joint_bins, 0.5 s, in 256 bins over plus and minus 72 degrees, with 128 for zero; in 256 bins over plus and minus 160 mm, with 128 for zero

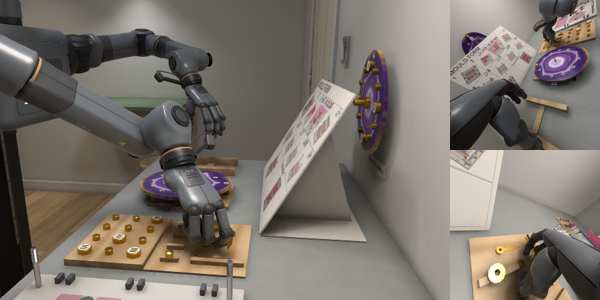R joints 81 68 -105 104 50 -68 117, 627 -307 -2, 0 -1 -100, 68 -73 1, 16, tips 17 23 108, 26 69 109, 6 44 75, -13 40 67. L joints 69 87 -72 115 -89 42 -173, 507 156 101, 0 0 -100, -80 60 0, 82, tips 17 3 124, 28 -96 124, 6 -96 125, -17 -96 121. Torso joints 625. Base. Camera 765 -876 313, -17 95 -25, 98 18 0

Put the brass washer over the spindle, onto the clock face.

126 126 128 126 127 129 129 44 128 128 128 128 128 128 128 128 128 128 128 128 128 128 128 128 128 128 128 218 128 128 128 128 128 128 128 128 128 128 128 128 128 128 128 128
